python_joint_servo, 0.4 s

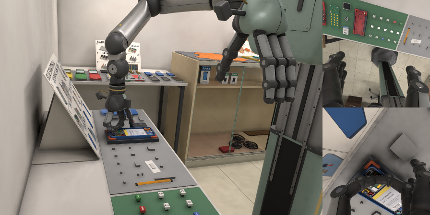R joints 81 53 -115 96 -58 -9 -84, 479 -332 884, 0 0 -100, -81 -59 0, 0, tips 0 -8 127, 23 79 145, 0 3 129, -23 79 145. L joints 138 40 -126 131 -65 24 -95, 407 198 1191, 0 0 -100, 0 -100 0, 126, tips 0 76 145, 23 -74 147, 0 -74 147, -23 -74 147. Torso joints 880. Base. Camera 769 556 1282, -45 -84 -30, -89 44 9
right.servo_j([1.410, 0.917, -2.001, 1.670, -1.018, -0.155, -1.470])
right.gripper.move(0.000)
right.move_thumb(0.000, -0.008, 0.127)
right.move_index(0.023, 0.079, 0.145)
right.move_middle(0.000, 0.003, 0.129)
right.move_ring(-0.023, 0.079, 0.145)
left.servo_j([2.401, 0.703, -2.203, 2.293, -1.139, 0.425, -1.658])
left.gripper.move(0.126)
left.move_thumb(0.000, 0.076, 0.145)
left.move_index(0.023, -0.074, 0.147)
left.move_middle(0.000, -0.074, 0.147)
left.move_ring(-0.023, -0.074, 0.147)
torso.move(0.880)
base.move(0.000, 0.000, 0.000)

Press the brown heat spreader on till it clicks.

right.servo_j([1.410, 0.918, -2.001, 1.673, -1.021, -0.153, -1.469])
right.move_thumb(0.000, 0.006, 0.118)
right.move_index(0.023, 0.078, 0.145)
right.move_middle(0.000, -0.020, 0.110)
right.move_ring(-0.023, 0.078, 0.145)
left.servo_j([2.401, 0.702, -2.203, 2.289, -1.140, 0.428, -1.660])
